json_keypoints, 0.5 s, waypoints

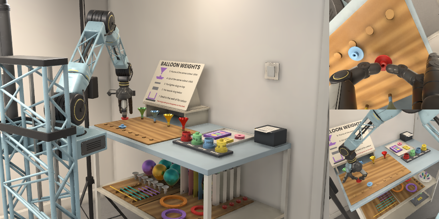R 740 276 63, 0 0 -100, 79 61 0, 10, tips 0 -19 158, 30 111 168, 0 14 160, -30 106 171. Camera -1036 -1296 584, 79 57 -20, 58 -81 -1
{"arm": {"points": [739.3, 275.8, 183.5, 727.8, 266.9, 63.4, 751.7, 285.2, 63.6], "thumb": [0.0, -19.4, 158.2], "index": [30.3, 111.0, 168.2], "middle": [0.0, 14.0, 160.3], "ring": [-30.3, 106.5, 170.7]}}

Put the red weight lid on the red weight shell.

{"arm": {"points": [717.0, 161.5, 203.4, 708.7, 155.8, 83.4, 724.9, 167.6, 83.4], "thumb": [0.0, -12.5, 154.1], "index": [30.3, 108.1, 169.9], "middle": [0.0, 1.0, 153.3], "ring": [-30.3, 96.0, 175.9]}}
